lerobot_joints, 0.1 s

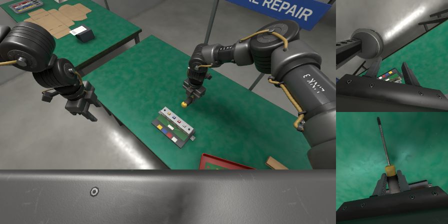R joints 86 6 -127 69 -54 9 22, 580 -131 866, 0 0 -100, -71 -70 0, 29. L joints 101 49 -108 132 -74 -1 82, 399 288 1034, 0 -6 -100, 100 0 0, 55. Torso joints 843. Base. Head 0 60. Camera 118 1 1522, 50 0 -87, 0 -100 0
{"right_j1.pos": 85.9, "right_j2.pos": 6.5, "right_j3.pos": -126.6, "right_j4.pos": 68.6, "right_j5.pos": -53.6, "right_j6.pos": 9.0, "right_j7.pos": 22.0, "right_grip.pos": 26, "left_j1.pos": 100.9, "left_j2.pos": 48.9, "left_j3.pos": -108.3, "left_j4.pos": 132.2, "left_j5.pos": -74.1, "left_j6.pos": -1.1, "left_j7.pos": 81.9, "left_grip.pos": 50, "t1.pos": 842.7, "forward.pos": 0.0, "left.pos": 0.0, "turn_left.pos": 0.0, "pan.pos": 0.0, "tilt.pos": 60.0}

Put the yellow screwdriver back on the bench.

{"right_j1.pos": 85.8, "right_j2.pos": 6.2, "right_j3.pos": -126.8, "right_j4.pos": 68.2, "right_j5.pos": -53.6, "right_j6.pos": 9.0, "right_j7.pos": 21.7, "right_grip.pos": 0, "left_j1.pos": 103.0, "left_j2.pos": 47.7, "left_j3.pos": -111.8, "left_j4.pos": 132.0, "left_j5.pos": -74.8, "left_j6.pos": -1.5, "left_j7.pos": 82.4, "left_grip.pos": 50, "t1.pos": 842.8, "forward.pos": 0.0, "left.pos": 0.0, "turn_left.pos": 0.0, "pan.pos": 0.0, "tilt.pos": 60.0}
